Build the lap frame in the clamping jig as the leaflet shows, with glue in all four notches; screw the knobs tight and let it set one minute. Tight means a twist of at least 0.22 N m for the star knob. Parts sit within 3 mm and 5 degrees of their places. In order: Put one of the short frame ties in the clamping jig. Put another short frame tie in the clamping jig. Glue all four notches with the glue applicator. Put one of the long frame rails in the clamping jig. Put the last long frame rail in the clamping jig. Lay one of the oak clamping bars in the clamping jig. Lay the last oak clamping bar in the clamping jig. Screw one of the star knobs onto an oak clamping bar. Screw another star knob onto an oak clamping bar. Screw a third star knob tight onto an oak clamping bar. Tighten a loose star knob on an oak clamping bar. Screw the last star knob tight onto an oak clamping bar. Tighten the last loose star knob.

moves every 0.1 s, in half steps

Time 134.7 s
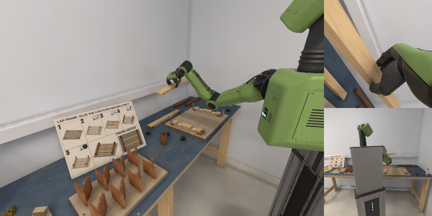C522 R522560520518579559419478554034t516522624i524571626m507571625r490543555e582578473

R499498498 B500500448
B500500453
B500500458
B500500464
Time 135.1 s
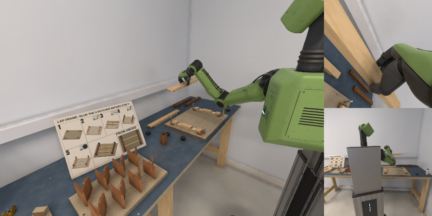C522 R545560532526579556427478564034t516522624i524571626m507571625r490543555e599578477

B500500470
B500500477
R498500498 B500500482
R498500496 B500500488
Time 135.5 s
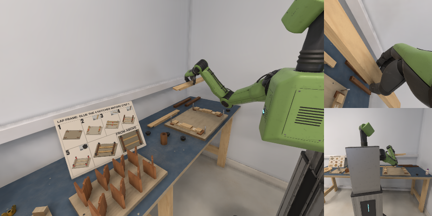C522 R555560536529579554431478569034t516522624i524571626m507571625r490543555e607578478

hold
hold
hold
R498522500496500496500 B500500500
